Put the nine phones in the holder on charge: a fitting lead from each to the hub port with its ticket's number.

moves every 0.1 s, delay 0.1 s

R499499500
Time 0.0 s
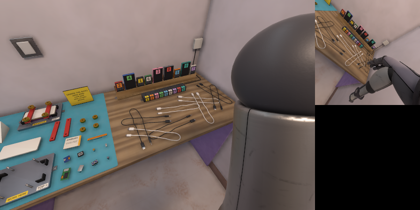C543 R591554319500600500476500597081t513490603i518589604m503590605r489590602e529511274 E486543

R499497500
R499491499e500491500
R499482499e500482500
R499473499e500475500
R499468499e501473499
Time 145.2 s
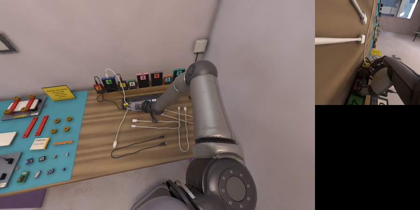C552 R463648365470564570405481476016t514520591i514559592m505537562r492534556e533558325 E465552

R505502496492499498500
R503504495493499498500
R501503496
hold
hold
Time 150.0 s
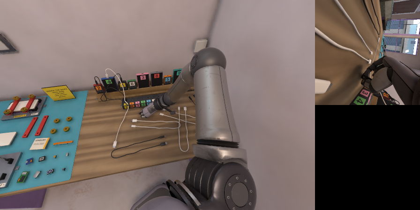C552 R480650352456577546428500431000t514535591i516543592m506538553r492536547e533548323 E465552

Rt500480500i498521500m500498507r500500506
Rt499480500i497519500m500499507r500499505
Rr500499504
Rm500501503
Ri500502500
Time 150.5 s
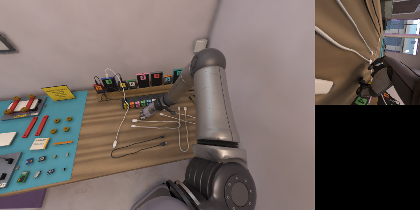C552 R480650352456577546428500431024t513514591i513565592m506536561r492534554e533548323 E465552

R501499498i500501500
R507499493
R513499487499500499500
R519496483497500497500
R520491481495500495500
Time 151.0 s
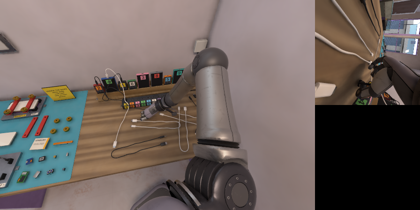C552 R483650350456577546428500431026t513513590i513566591m506537562r492534555e535547322 E465552

R517482482492500492500
R513473484490500490500
R508465489487500487500e469461482
R504463493486500486500e463464480
R501472497489500489500e471476485
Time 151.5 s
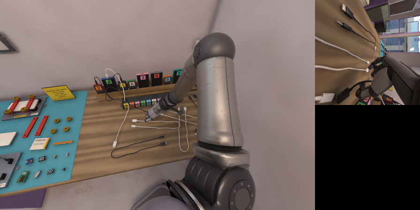C552 R490640343468588534428500431026t513513590i513566591m506537562r492534555e527532316 E465552

Re484489492
hold
hold
hold
hold
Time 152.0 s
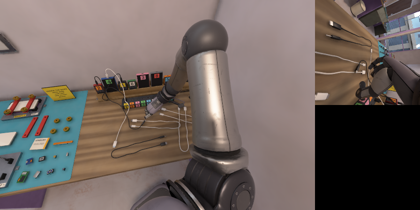C552 R491635342474593527428500431026t513513590i513566591m506537562r492534555e523529313 E465552

hold
R499500499
R498500499
hold
hold
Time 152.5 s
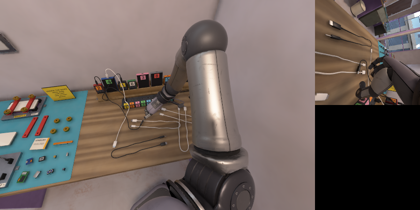C552 R490636342474593527428500431026t513513590i513566591m506537562r492534555e523529314 E465552

hold
hold
R499495499507500496500t501505500i501495500
R497492499514500491500
R495492499523499484500i501495500
R494496498530499477500i500495500
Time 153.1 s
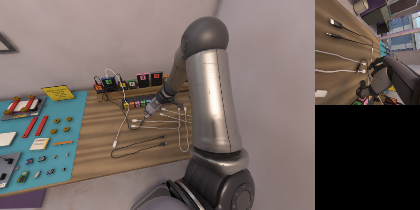C552 R490635342478592533428508431021t514516590i514562592m506537562r492534555e522526311 E465552

R495500498532497473500i500496500e488482482
R496503498530496470500t500501500e495493492
R496504498527494468500t500503500e488502498
R494505498525493465500t500501500i500498500e465507496
R492505498522490462500t500503499i501496499m500500498r500500499e432511483
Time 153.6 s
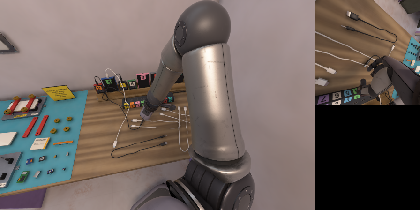C552 R489634343511568573450567445015t514520591i514557592m506537562r492534555e513521305 E465552

R489506497518487459500t500500499i500499500m500499500r500500501e419517474
R487505494510485461500t501501500i500501500r500500501e437520479
R488503492500484466500t500501501
R489501490490482471500
R490499490483480474500
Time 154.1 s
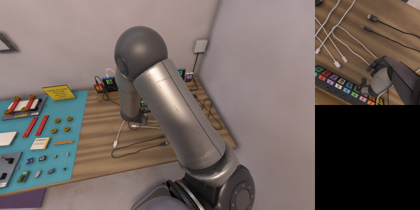C552 R485636343524543587501590456012t514522590i514556591m506536562r492534556e492527299 E465552

R489498490478477474500
R488497489474474474500
R488497489471472473500
R488498489469471472500
R488500490469472471500
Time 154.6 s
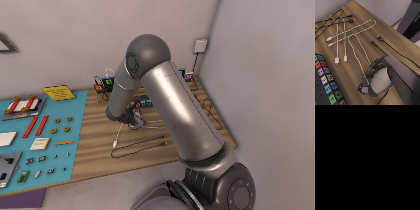C552 R479636337515565575557556440011t514522591i514556591m506536562r492534556e495535307 E465552

R488503490469472470500
R488507491470475471500e484538508
R489511492472478474500e483541506
R493518494481485482500e486537504
R496522495490492490500
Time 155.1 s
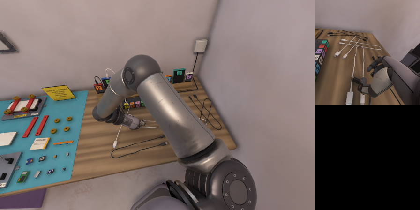C552 R475639333524585546590499456011t514522591i514556591m506536562r492534556e488550310 E465552

R498517496
R499508498499499499500
hold
hold
hold
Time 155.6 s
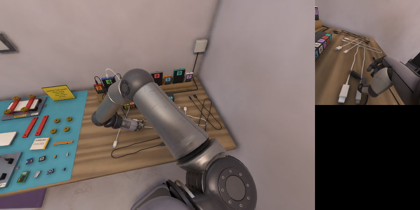C552 R474645332526587543592491461011t514522591i514556591m506536562r492534556e486555310 E465552

hold
hold
R501499499
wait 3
R506506508
R511513515
R512518517
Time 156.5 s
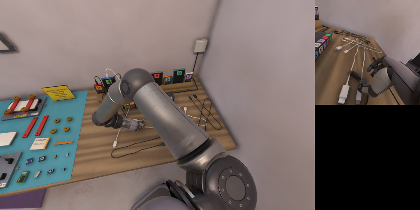C552 R475646334526587543592491461011t514522591i514556591m506536562r492534556e487556311 E465552

R508517513
R501512507
R495505504
R491501503
R491498502
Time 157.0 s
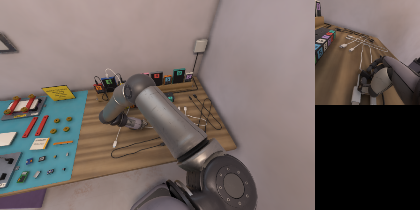C552 R477652338527587543592491461011t514522591i514556591m506536562r492534556e487561311 E465552

R493494498
R496489492
R497483486
R497482483
R497486487
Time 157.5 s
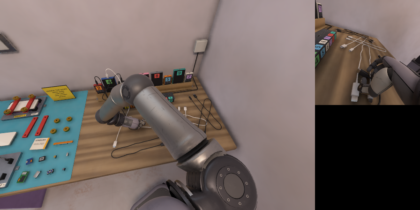C552 R474648336526587543592491461012t514522591i514556591m506536562r492534556e486557310 E465552

hold
hold
R500499499
hold
R501500499501500500500
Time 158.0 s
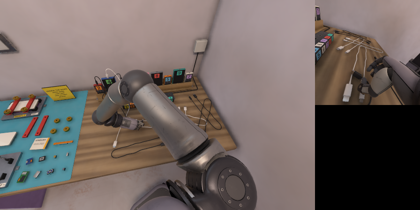C552 R473645334526587543592491461012t514522591i514556591m506536562r492534556e486556310 E465552

R506505501507498499500
R511511504512497498500
R512515506512497498500
R509516506509498499500
R505515504
